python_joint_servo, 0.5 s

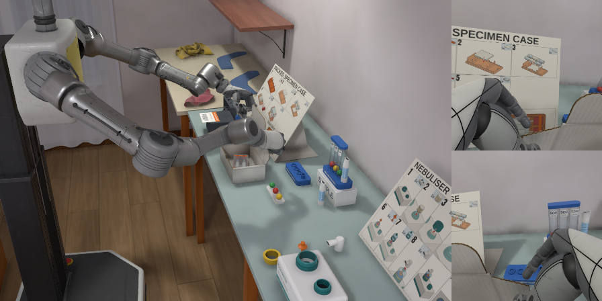R joints 54 48 -68 90 44 -28 88, 766 -113 162, 5 66 -75, 100 -7 0, 13, tips 15 29 134, 16 71 135, 7 47 80, -11 44 71. L joints 41 48 -54 99 29 -41 98, 740 156 162, 18 -64 -74, -96 -27 0, 14, tips 15 -30 134, 16 -72 136, 7 -47 80, -11 -43 71. Torso joints 796. Base. Camera 410 -1562 965, 12 87 -48, 99 -14 0
right.servo_j([0.939, 0.835, -1.185, 1.575, 0.761, -0.483, 1.544])
right.gripper.move(0.013)
right.move_thumb(0.015, 0.029, 0.134)
right.move_index(0.016, 0.071, 0.135)
right.move_middle(0.007, 0.047, 0.080)
right.move_ring(-0.011, 0.044, 0.071)
left.servo_j([0.709, 0.841, -0.935, 1.733, 0.500, -0.708, 1.702])
left.gripper.move(0.014)
left.move_thumb(0.015, -0.030, 0.134)
left.move_index(0.016, -0.072, 0.136)
left.move_middle(0.007, -0.047, 0.080)
left.move_ring(-0.011, -0.043, 0.071)
torso.move(0.796)
base.move(0.000, 0.000, 0.000)

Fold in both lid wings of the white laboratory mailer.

right.servo_j([0.921, 0.798, -1.175, 1.550, 0.724, -0.486, 1.552])
right.move_thumb(0.015, 0.030, 0.134)
right.move_middle(0.006, 0.048, 0.080)
right.move_ring(-0.011, 0.044, 0.072)
left.servo_j([0.701, 0.802, -0.937, 1.704, 0.469, -0.705, 1.705])
left.move_thumb(0.015, -0.029, 0.134)
left.move_index(0.016, -0.072, 0.135)
